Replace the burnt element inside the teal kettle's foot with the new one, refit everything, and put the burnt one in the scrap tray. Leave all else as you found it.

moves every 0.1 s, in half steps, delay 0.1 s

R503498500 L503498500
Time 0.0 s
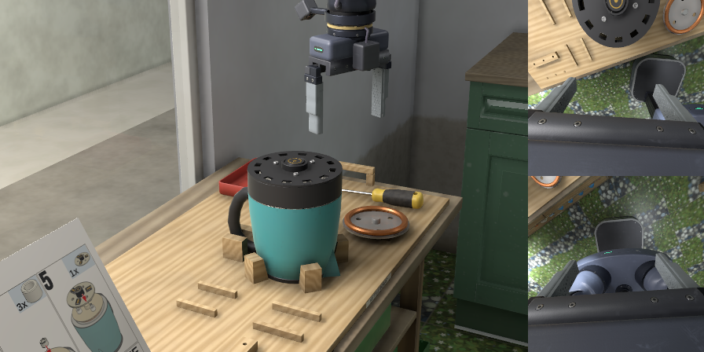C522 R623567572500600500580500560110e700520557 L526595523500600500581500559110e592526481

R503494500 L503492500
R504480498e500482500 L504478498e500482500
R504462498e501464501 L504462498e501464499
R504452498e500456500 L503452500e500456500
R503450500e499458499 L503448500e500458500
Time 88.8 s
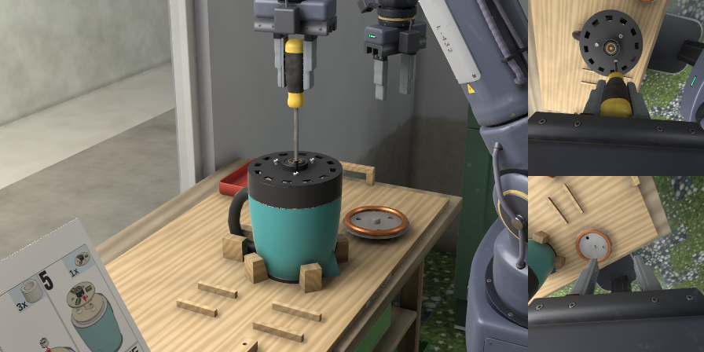C522 R555607598500600500581500559050e607509555 L508584535501600502588500452029e538516462

L501500499500616500500
L501500499500616500500
L501502499500608500500
L501510499500568500500
L501516499501516501500
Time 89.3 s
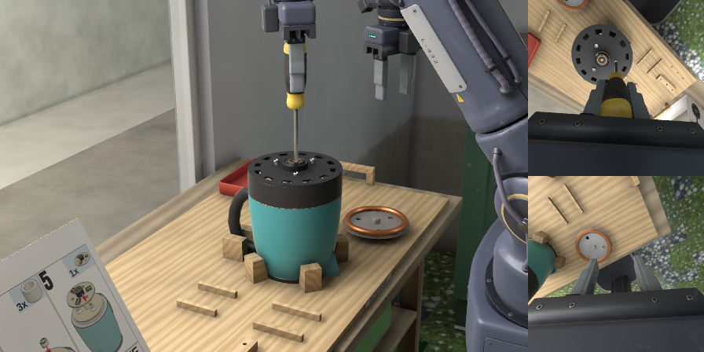C522 R555607598500600500581500559050e607509555 L508585536502600500505500400029e532519462

L501512499501456501500
L500508497500408500500
L500508497500386500500
L501508496500380500500
L503508497499380501500
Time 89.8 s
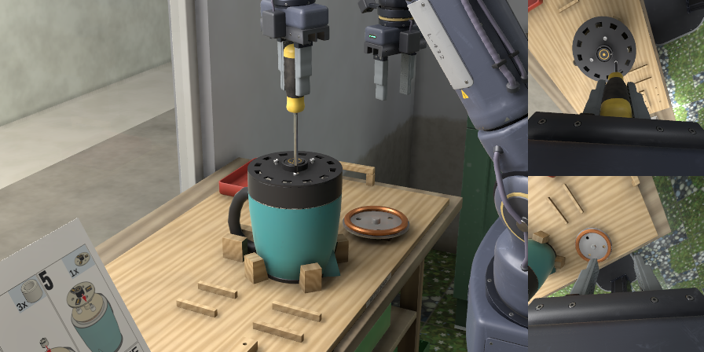C522 R555607598500600500581500559050e607509555 L508586536501600501562500422029e534518462

L503508497499380501500
L503508497500378500500
L501508496500380500500
L503506497499382499500
L503506497499380499500
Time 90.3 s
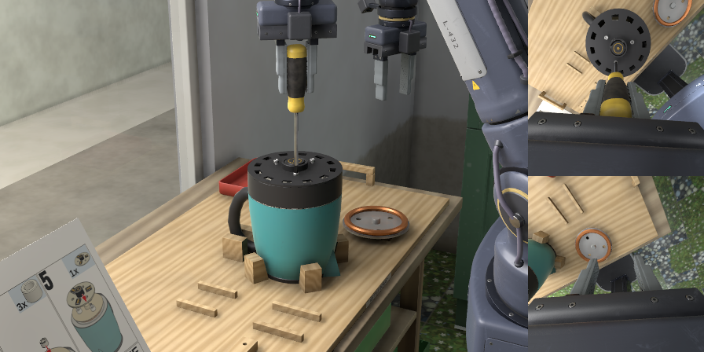C522 R555607598500600500581500559050e607509555 L508586535499600502598500519029e540515464

L503506497499378499500
L503506497499378499500
L504506498499382499500e528494523
L504506498499380499500
L504506498500378500500
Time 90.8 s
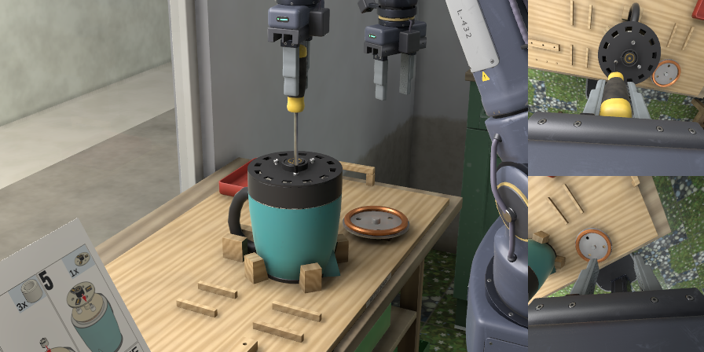C522 R554607598500600500581500559050e607509555 L508586536498600500527500596029e547513468

L504506498500382500500
L501506499501382499500
L501506499500378497500
L501506499501378499500
L503506500500378500500
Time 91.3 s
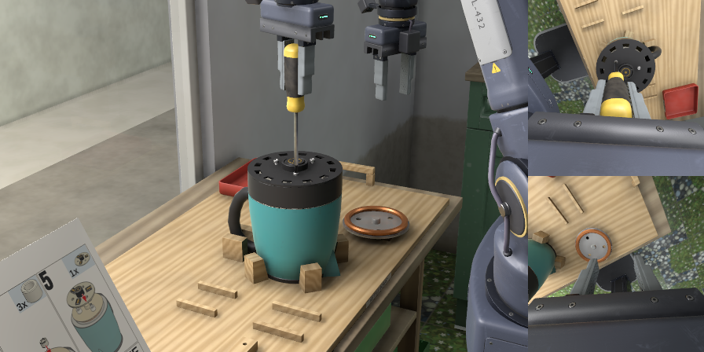C522 R555607598500600500581500559050e607509555 L508586536499600499428500569029e553513473

L503506500500378500500
L501506499500388500500
L501506499500430500500
L501506499500472500500
hold
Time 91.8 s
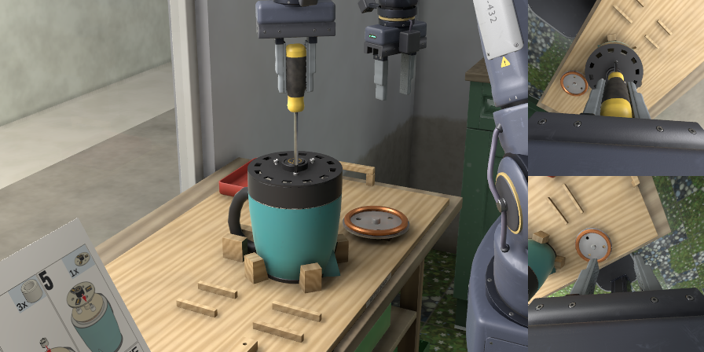C522 R555607598500600500581500559050e607509555 L508586536500600498400500491029e558513478

hold
L503490497
L503476497501506499500
L503478497501548499500
L503492497500592500500
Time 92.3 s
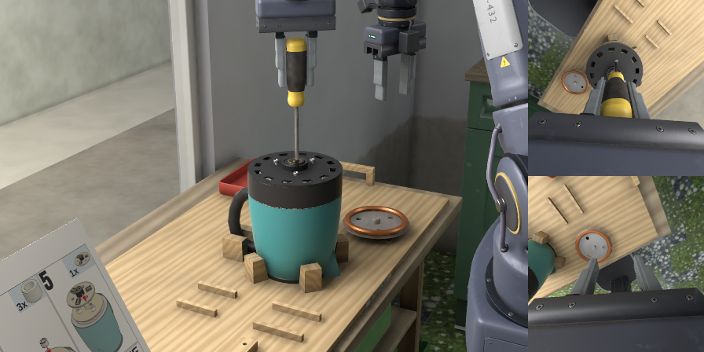C522 R555607598500600500581500559050e607509555 L508583536501600498400501504029e557513477

L503500497500612500500
L500500497500616500500
L501500496501614501500
L503500497500616500500
L503498497500616500500
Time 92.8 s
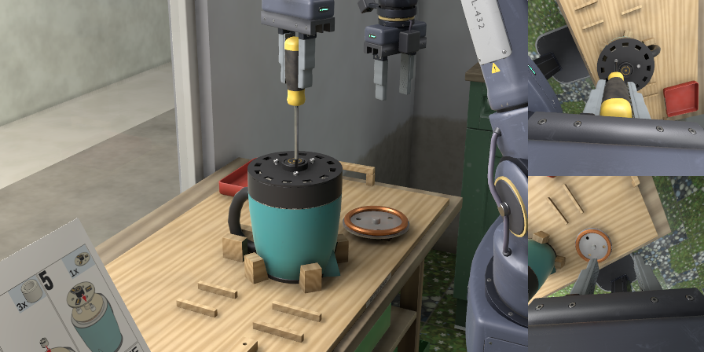C522 R555607598500600500581500559050e607509555 L508583536498600499447500585029e553512472

L500500497500616500500
L501500496500618500500
L501500496500618500500
L501500496500616500500
L500500497500618500500
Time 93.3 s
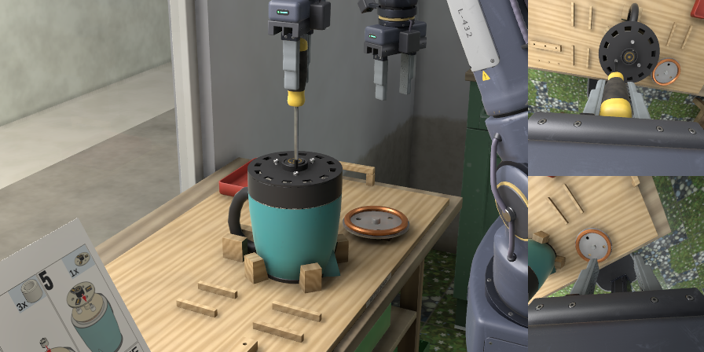C522 R555607598500600500581500559050e607509555 L508583536498600501551500586029e547513467

L500500497500616500500
L501500499500618500500
L501500499500616500500
L500500497500618500500
L500500497500620500500
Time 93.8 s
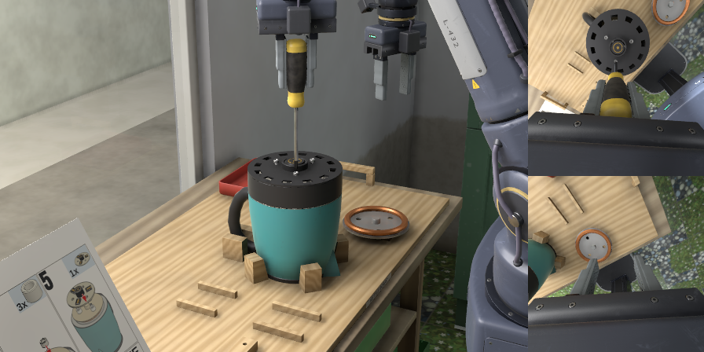C522 R555607598500600500581500559050e607509555 L508584536500600502600500495029e541515464

L501500499500618500500
L501500499500616500500
L500500500500618500500
L500500500500616500500
L501500499500608500500
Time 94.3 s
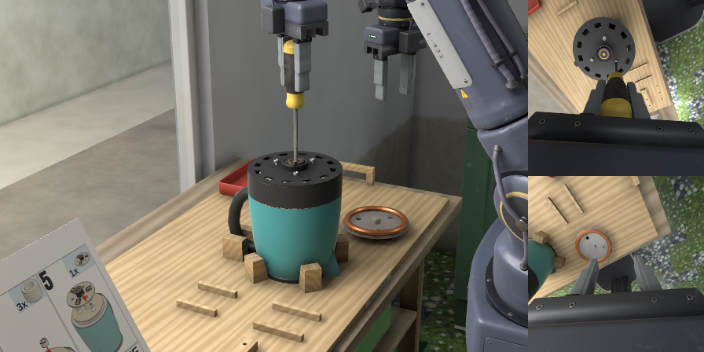C522 R555607598500600500581500559050e607509555 L508584536502600501540500408029e534518462

L501508499501566501500
L501516499501516501500
L503512497500456500500
L503508497500408500500
L503508497500384500500
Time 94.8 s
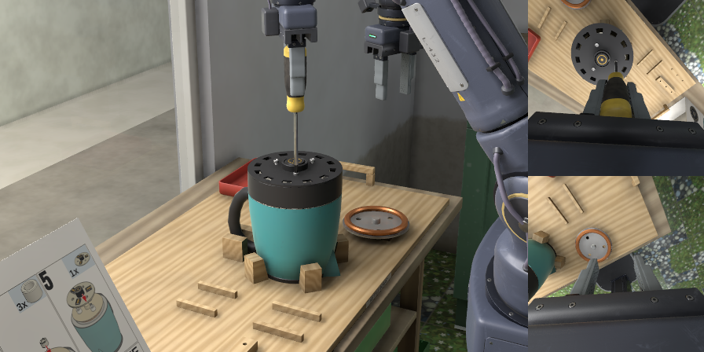C522 R555607598500600500581500559050e607509555 L508586536501600501525500403029e532519462

L503508497500382500500
L503508497500382500500
L503508497500380500500
L501508499500382500500
L501508499500378500500e527492518
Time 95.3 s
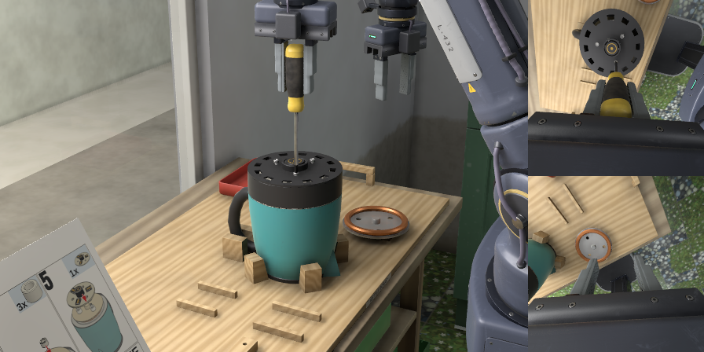C522 R555607598500600500581500559050e607509555 L508586535500600502597501476029e538516463

L503508497500378500500e527492518
L503508497500380500500e525494515
L503508497500380500500e522494518
L501508499500380500500
L501508499500378500500
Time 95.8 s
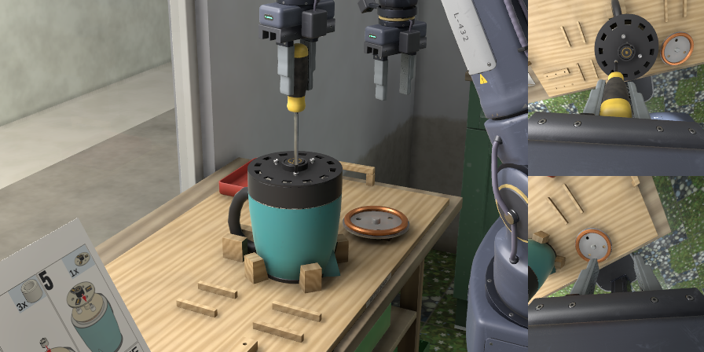C522 R555607598500600500581500559050e607509555 L508586536498600501558500582029e546513467

L501508499500378500500
L501508499500378500500
L501508499500380500500
L501508499500378500500
L501508499500380500500
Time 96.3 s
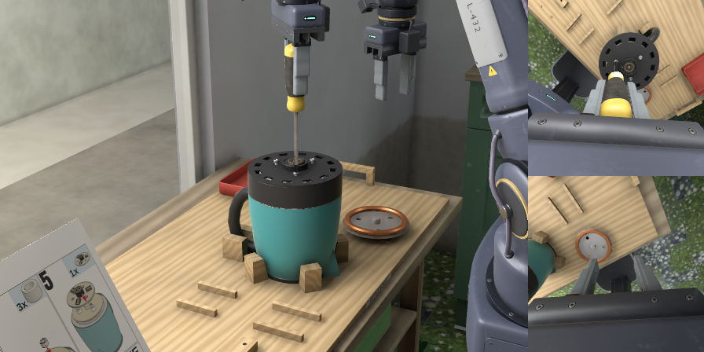C522 R555607598500600500581500559050e607509555 L508586536499600499453500588029e552513472

L501508499500380500500
L501508499500380500500
L501508499500380500500
L501508499500386500500
L501508499500428500500
